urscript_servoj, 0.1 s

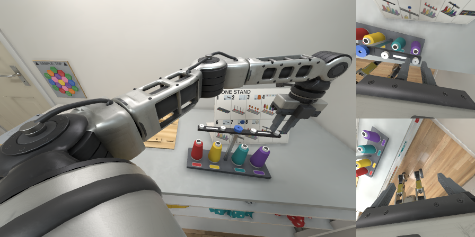R joints 126 42 -98 108 -60 97 -114, 374 -152 364, 0 0 -100, 0 -100 0, 110. L joints 96 8 -90 51 94 -95 84, 572 67 237, 0 0 -100, 66 -75 0, 29. Torso joints 418. Base. Head 49 38. Camera 96 66 524, 51 60 -62, 76 -65 0
servoj([2.1933, 0.7269, -1.7101, 1.8796, -1.0445, 1.6960, -1.9879]) # right
rq_move(0) # right
servoj([1.6709, 0.1452, -1.5647, 0.8817, 1.6328, -1.6496, 1.4608]) # left
rq_move(188) # left
set_torso([0.418])
set_base([0.000, 0.000, 0.0000])
set_head([0.8631, 0.6634])

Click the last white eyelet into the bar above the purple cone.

servoj([1.6619, 0.1467, -1.5663, 0.8849, 1.6280, -1.6417, 1.4624]) # left
set_base([0.000, 0.000, -0.0002])
